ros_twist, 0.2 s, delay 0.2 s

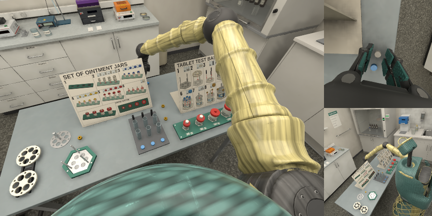R 925 -159 911, 3 14 -99, 98 -22 0, 34. Base. Head -20 51. Camera 122 -26 1602, 59 -21 -78, -34 -94 0

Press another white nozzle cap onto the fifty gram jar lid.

twist: {linear: {x: 0.000, y: 0.002, z: -0.003}, angular: {x: 0.00, y: 0.00, z: 0.00}}
gripper: {position: 0.034}
cmd_vel: {linear: {x: 0.000, y: 0.000}, angular: {z: 0.00}}
head: {pan: 0.00, tilt: 0.00}
